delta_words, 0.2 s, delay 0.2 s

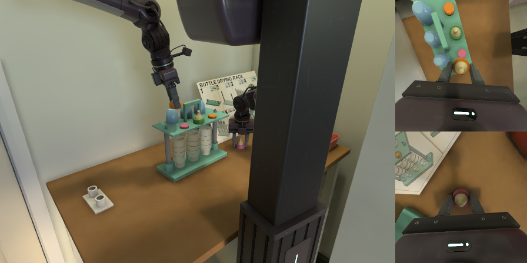R 186 539 1045, 1 99 14, 100 0 -9, 41. L -79 268 829, 22 97 8, 35 0 -94, 42. Base. Camera 556, -1 41 91, 100 1 0

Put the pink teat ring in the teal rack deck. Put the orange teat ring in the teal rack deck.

R right 0 tipaway 0 close 10 L right 65 up 1 away 35 cw 15 close 11 B500500500
